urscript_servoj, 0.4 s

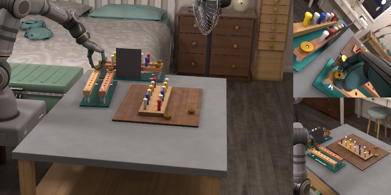R joints -19 13 45 107 -51 57 89, 348 336 82, -2 1 -100, 100 0 -2, 18, tips 12 24 104, 18 55 105, 3 54 105. Torso joints 366. Base. Camera 834 -1588 662, -13 93 -34, 99 15 2
servoj([-0.3362, 0.2353, 0.7905, 1.8598, -0.8964, 0.9894, 1.5616])
rq_move(199)
set_thumb([0.012, 0.024, 0.104])
set_index([0.018, 0.055, 0.105])
set_middle([0.003, 0.054, 0.105])
set_torso([0.366])
set_base([0.000, 0.000, 0.0000])

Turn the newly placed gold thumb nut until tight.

servoj([-0.6829, 0.6445, 0.6004, 1.2921, -0.8184, 1.7644, 2.3485])
rq_move(246)
set_thumb([0.015, 0.039, 0.099])
set_index([0.017, 0.046, 0.102])
set_middle([0.004, 0.048, 0.103])
set_base([0.000, 0.000, 0.0001])
